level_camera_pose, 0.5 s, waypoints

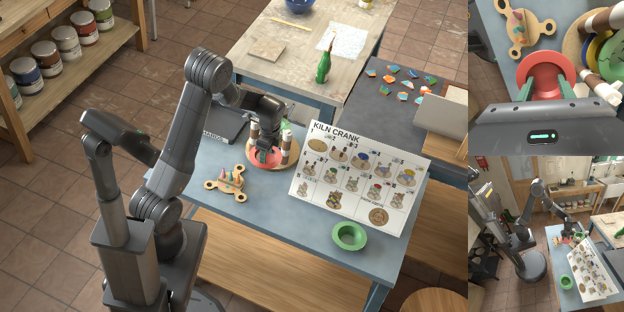R 156 1371 1227, 0 100 1, 44 0 90, 47. Base. Camera 1531, 2 75 66, 100 -3 0
R539843557500600501544500590047 B500500500

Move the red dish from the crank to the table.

R541864538500600500544500590052
